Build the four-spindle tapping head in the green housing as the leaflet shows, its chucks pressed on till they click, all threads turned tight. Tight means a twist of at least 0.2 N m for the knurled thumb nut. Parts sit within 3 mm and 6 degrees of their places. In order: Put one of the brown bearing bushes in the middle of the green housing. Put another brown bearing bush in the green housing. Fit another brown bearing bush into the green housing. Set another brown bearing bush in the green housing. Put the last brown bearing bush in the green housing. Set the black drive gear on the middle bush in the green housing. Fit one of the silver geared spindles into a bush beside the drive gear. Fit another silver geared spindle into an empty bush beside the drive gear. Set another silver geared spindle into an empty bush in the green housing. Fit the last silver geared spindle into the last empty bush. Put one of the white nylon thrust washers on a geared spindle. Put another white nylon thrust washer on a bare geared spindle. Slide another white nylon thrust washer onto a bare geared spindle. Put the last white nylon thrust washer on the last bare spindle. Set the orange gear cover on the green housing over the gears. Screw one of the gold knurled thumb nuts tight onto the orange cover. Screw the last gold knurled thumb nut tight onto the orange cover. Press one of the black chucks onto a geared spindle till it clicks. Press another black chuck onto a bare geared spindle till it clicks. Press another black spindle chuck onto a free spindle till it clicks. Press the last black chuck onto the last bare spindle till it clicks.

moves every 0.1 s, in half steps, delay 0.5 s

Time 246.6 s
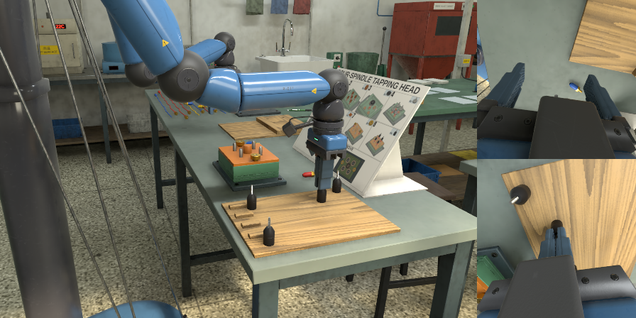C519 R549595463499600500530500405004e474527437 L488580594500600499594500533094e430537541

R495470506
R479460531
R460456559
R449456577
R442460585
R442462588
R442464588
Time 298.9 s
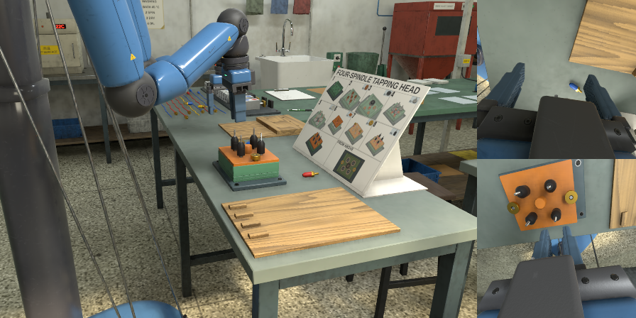C519 R498561498510599510530507405029e443537435 L488581594500600499594500533094e431537541

R499504498
R500502500498500501500
hold
hold
hold
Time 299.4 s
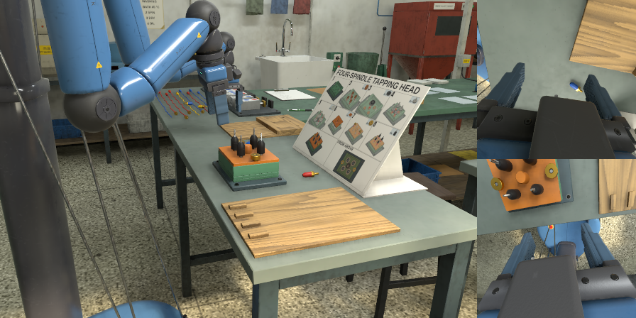C519 R487560486512598513530509405088e434539425 L488580594500600499594500533094e430537541

hold
hold
hold
hold
hold
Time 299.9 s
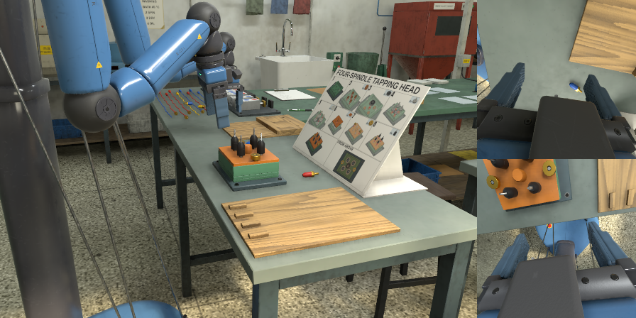C519 R487561486511599512530509405094e434539425 L488580594500600499594500533094e431537541

hold
hold
hold
hold
hold
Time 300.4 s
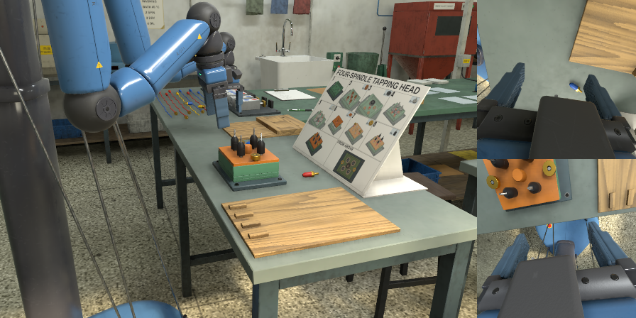C519 R487561486511599512530509405094e434539425 L488580594500600499594500533094e430537541

hold
hold
hold
hold
hold
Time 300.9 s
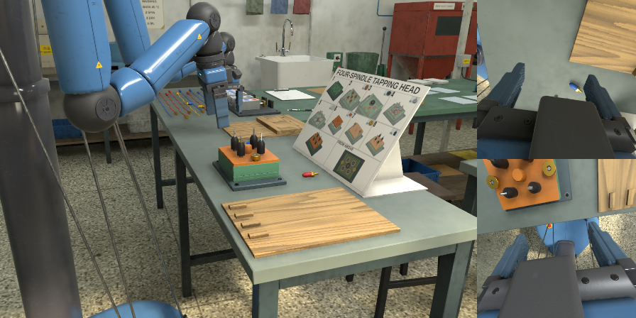C519 R487561486511599512530509405094e434539425 L488580594500600499594500533094e430537541

done
